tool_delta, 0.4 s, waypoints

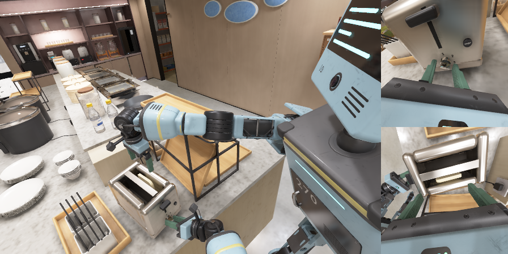R -261 489 562, -4 100 5, -76 -6 64, 110. L -167 728 450, -84 29 46, 54 51 67, 38. Camera 1639, -6 52 85, 99 12 0

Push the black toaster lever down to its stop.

R500500500500499500500 L517488469494492489500
